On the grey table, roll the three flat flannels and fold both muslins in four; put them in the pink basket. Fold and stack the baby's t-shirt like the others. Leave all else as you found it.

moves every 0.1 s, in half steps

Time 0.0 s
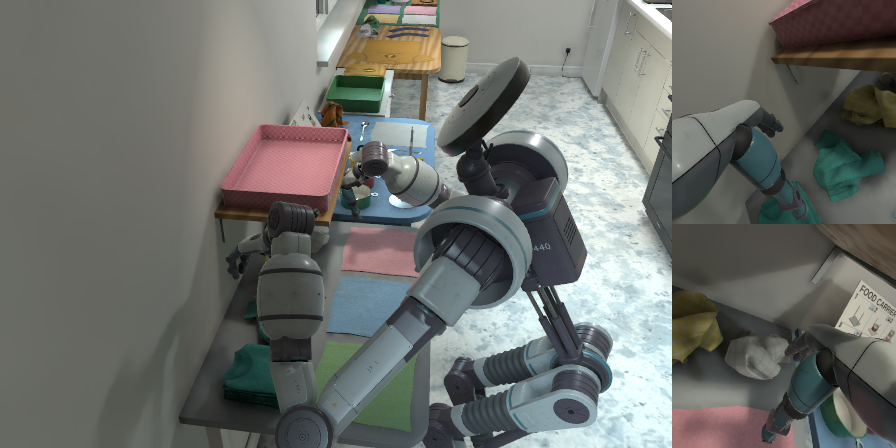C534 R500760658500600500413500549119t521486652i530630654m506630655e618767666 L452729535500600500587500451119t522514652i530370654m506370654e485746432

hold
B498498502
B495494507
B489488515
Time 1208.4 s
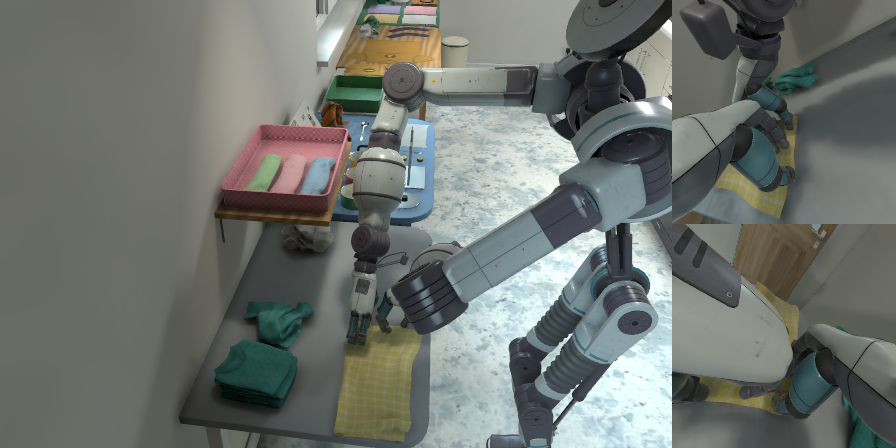C534 R517783541498600498469497405045t522526653i530591655m506591654e547644640 L540781548485599495595515529033t521468653i530415654m506415654e544681461

R486500503
R486500503
R488500501 Lt501502501
R486500501
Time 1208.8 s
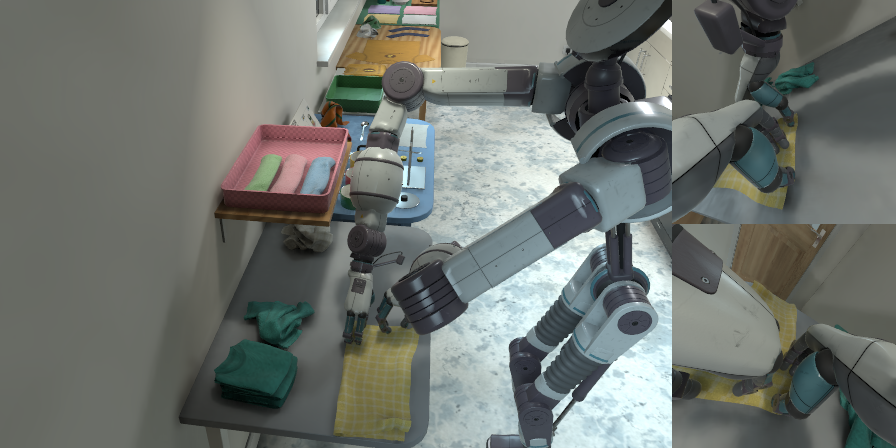C534 R515783542498600498469498405045t522526653i530591655m506591654e547643638 L540782548485599495595515529034t521469653i530415654m506415654e544681461

R486500501
R486500501
R490500501
R492500501 Lt502502501
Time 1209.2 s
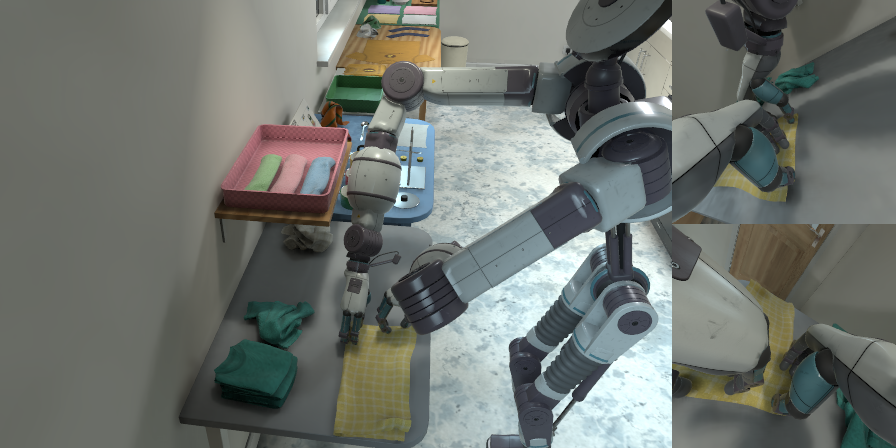C534 R512783542498600498469498405045t522526653i530591655m506591654e546642637 L540781548485599496595515529033t521469653i530415654m506415654e544681461

hold
hold
hold
R494502502500502500500 Lt502503500
R488502503500506500500
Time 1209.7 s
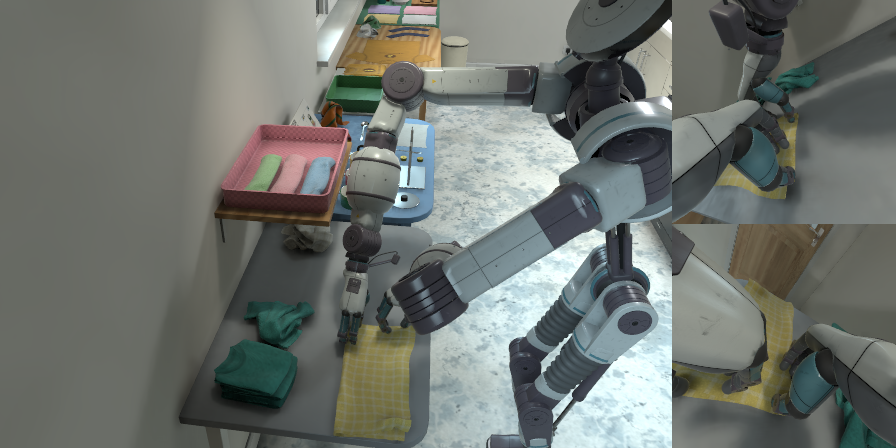C534 R511783542498600498468498405045t522526653i530591655m506591654e546642637 L540781548485599495595515529033t521469653i530415654m506415654e544681461

R486502503500508500500
R484500503500508500500 Lt502503501
R486500503500506500500
R486500503500506500500t499499501
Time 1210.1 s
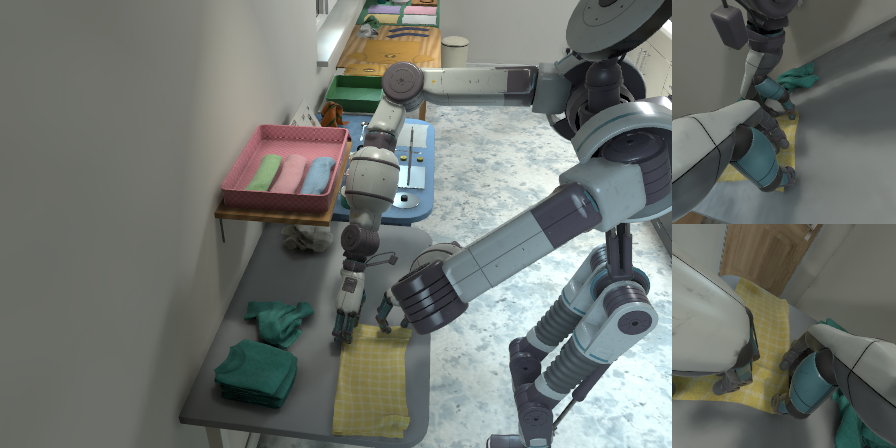C534 R508783543498600498463498407045t522525653i530591655m506591654e546643637 L540781548485599495595515529034t521469653i530415654m506415654e544681461

R492502501
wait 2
R498502500t500500499
R498500500t500503499i500498500m500498500
R498494500t500506500i500495500m500495500 L500502500
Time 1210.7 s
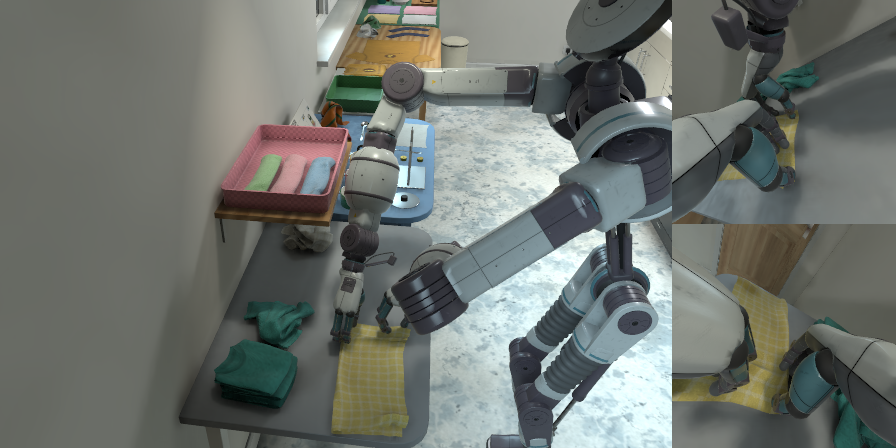C534 R508783543498600499462498407043t522526653i530589655m506590654e546643637 L540781548485599495595515529034t521469653i530415654m506415654e544681461

R498488500t500504500 L500496500
R498484500t500499500i500499500m500499500 L500490500t501503501
R500484500t500505499i500496499m500498499 L500488500500498500500t500502500i500498500m500499500
R502490506t501511498i500493498m500497499 L502492498502488498500t499500499e500500502
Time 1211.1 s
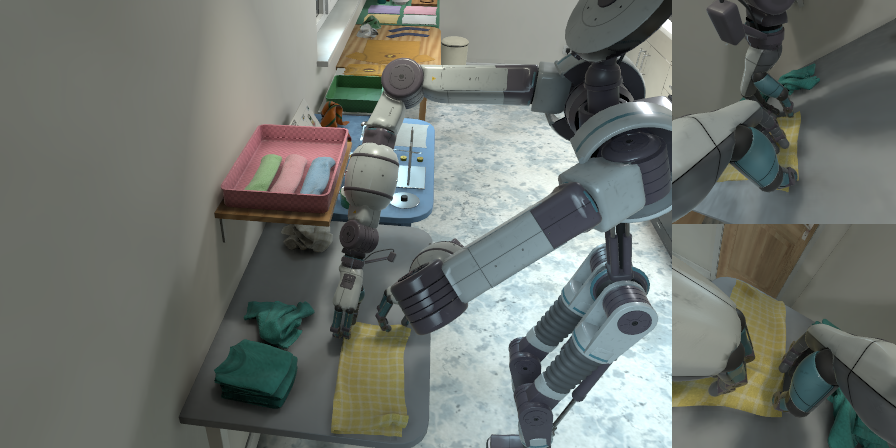C534 R507779543498600498462498407033t522531653i530584654m506586654e546641637 L540780548485599495594515530038t523472654i530414654m506414654e544681461

R505498510498502500500t501514497i500491498m500495499 L504498498504480496500t499499499
R507502514t499496501i500503501m500502501 L504502500504474494500
R507504516498502500500t499492502m500502501 L504504500504474494500
R505502514 L502500500504474494500
